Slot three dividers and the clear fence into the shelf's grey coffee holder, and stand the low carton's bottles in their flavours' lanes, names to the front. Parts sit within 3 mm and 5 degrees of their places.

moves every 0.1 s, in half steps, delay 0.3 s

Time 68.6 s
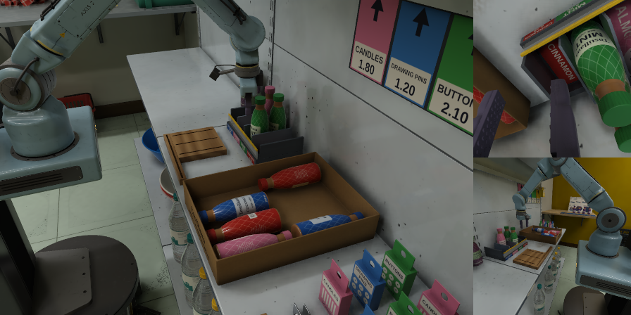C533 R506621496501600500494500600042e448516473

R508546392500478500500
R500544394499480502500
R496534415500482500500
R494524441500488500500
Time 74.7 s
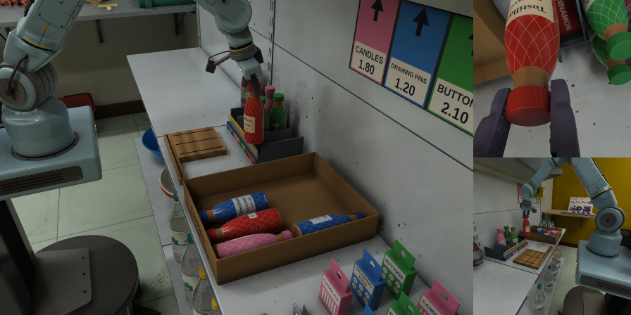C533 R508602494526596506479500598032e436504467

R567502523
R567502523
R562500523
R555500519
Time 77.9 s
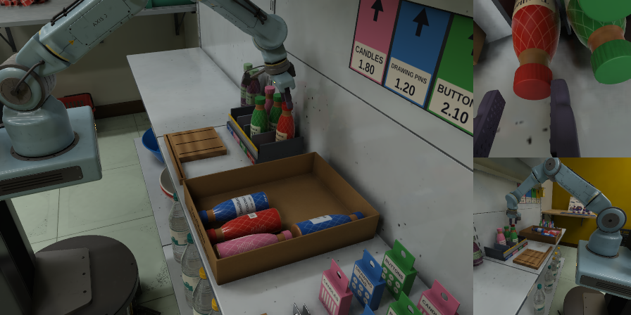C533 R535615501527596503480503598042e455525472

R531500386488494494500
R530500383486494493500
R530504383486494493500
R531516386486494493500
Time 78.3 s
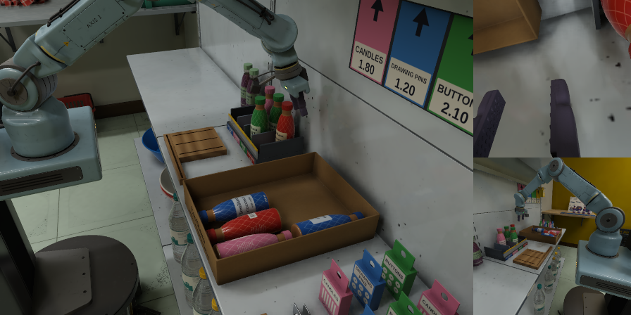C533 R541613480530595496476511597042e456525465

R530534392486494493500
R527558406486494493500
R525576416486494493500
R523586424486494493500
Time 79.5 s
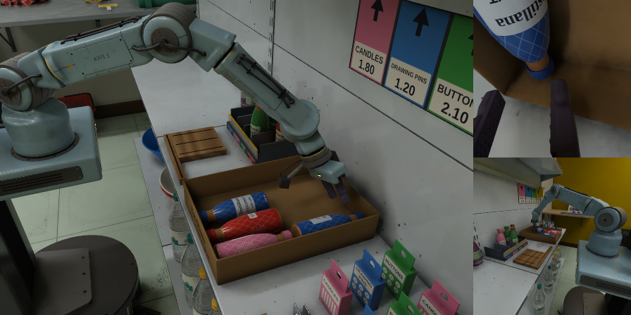C533 R556643424545586476468540586042e467551444

R542536501
R547550497
R542546492
R534546490
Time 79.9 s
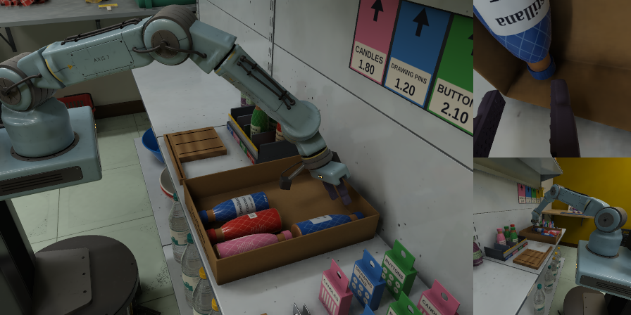C533 R559646424545586476468540586042e469559444

R526544489
R514528489
R508512493
hold
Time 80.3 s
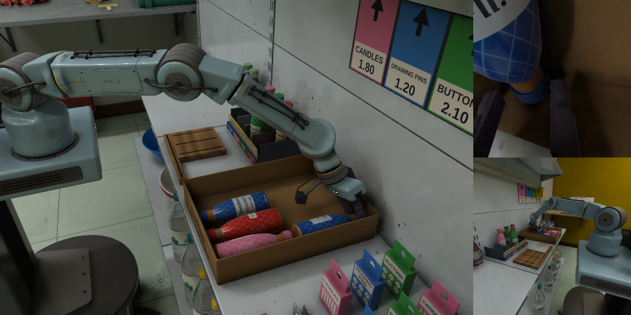C533 R568656423545586476468540586042e472578443

R501500498
R501498498498500499489
R500500500
hold
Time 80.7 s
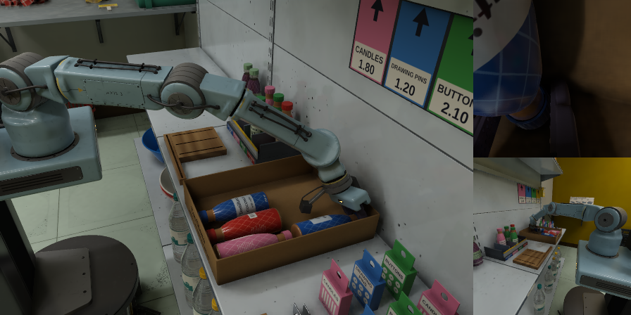C533 R569659421545586476468540586042e472582443

R500500500
R500500500500500500497
hold
hold
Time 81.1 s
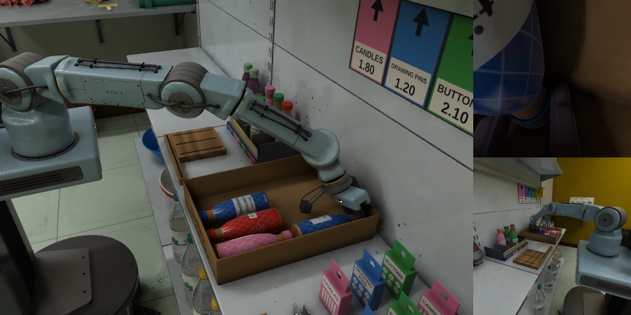C533 R569659421545586476468541586032e472582443

R500474500510500503500
R497448501519500507500
R487418498529500510500
R477406497536500514500
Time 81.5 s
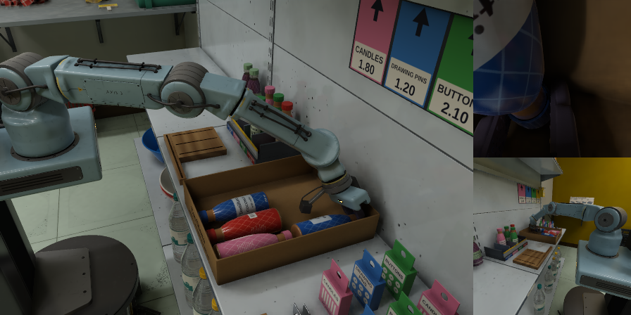C533 R569658421545586477468540586032e472581442

R460394491541500516500
R452398489541498516500
R460416491525498508500e471440452
R469438491
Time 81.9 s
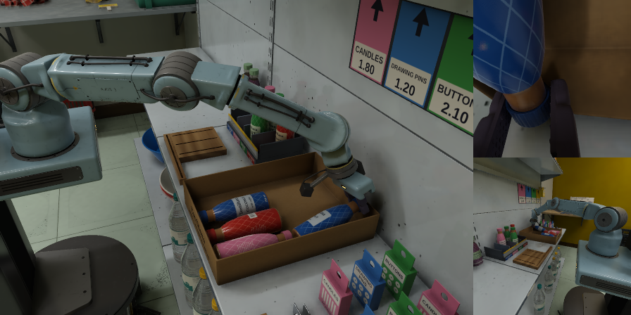C533 R566640421537593497467516593032e468569432

R458464485502500501500
R440484476
R427498472
R422508472
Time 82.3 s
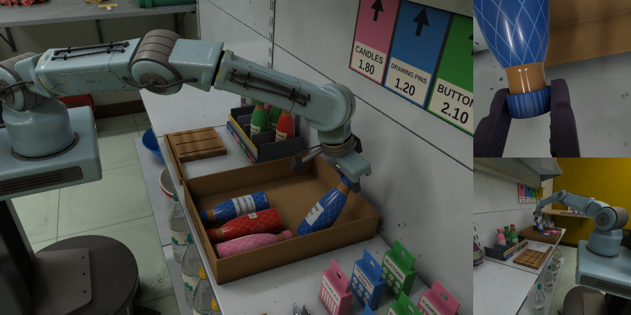C533 R557624419533594512465500594032e461555423

R443502480
R475488492500500504490
R496450498499500502490
R498412499500500500490
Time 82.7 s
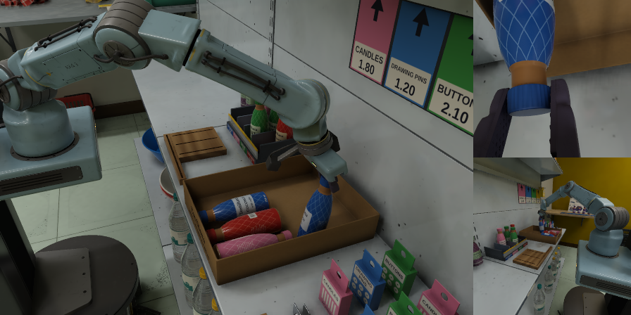C533 R544622414533593512466500594032e452543416

R498404499
R500420500
R502452501
R502480501
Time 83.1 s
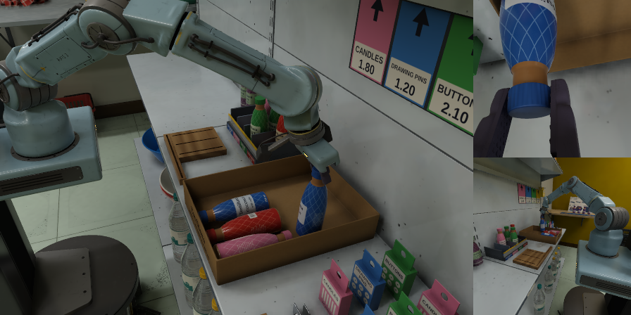C533 R541612412532594512466499594032e448536416

R500496500
hold
R498498499498500499500
R480488512498496499500
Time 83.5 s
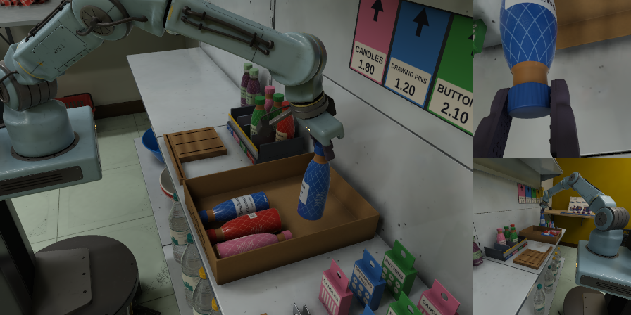C533 R541601412532594512466499594032e447531418

R451472531500490500500
R428460553501486498500
R421462572501482498500e433424509
R429472592500480500500e445438519
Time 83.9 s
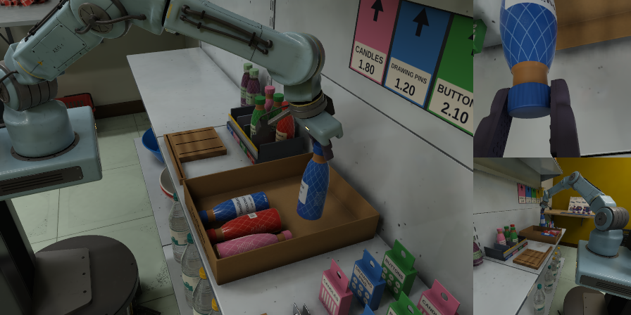C533 R539600413532594512464500593032e445529418

R444486606500480500500
R453494620501480498500
R457498620503482499500
R458498618503482499500
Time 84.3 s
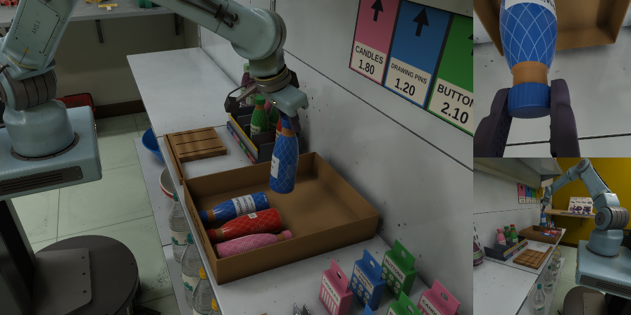C533 R523593428531593517453500588032e432514421

R458498618501482498500
R456498617500482500500
R458498618500480500500
R459498616501480498500
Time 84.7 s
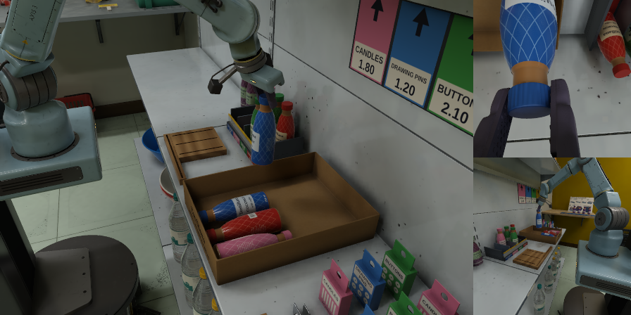C533 R512592458530593523439500580032e427504433

R458498618501482498500
R461500617501482498500e507492544
R466502620501482498500
R478508619503482499500
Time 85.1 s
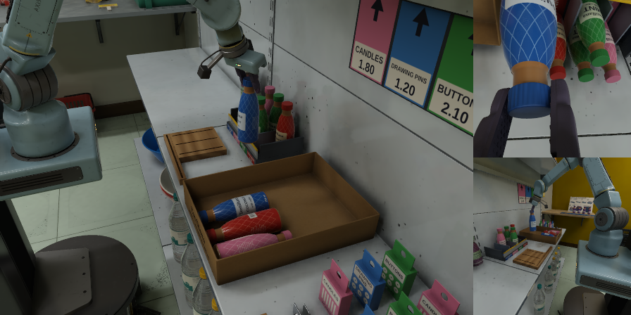C533 R502592484527592527428500570032e426500443

R491514623503480499500
R503520623501480498500
R511524620501482498500
R517524616503484499500
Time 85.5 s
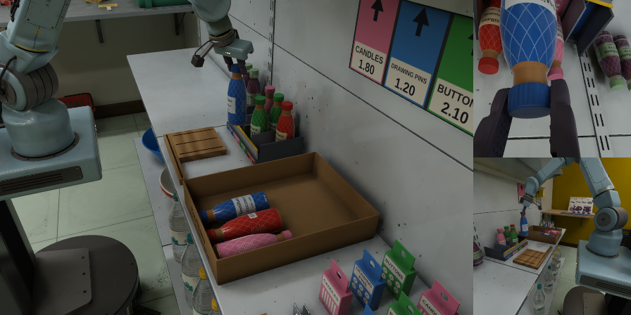C533 R496593507524592531421500561032e429500451

R525524605503486499500
R541518579501490498500
R556510553
R564506533500498500500
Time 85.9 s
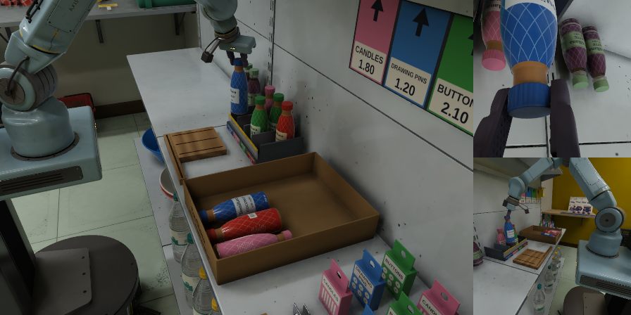C533 R499599537519591536412499547032e443511469

R562504523
R543502513
R518498505
hold
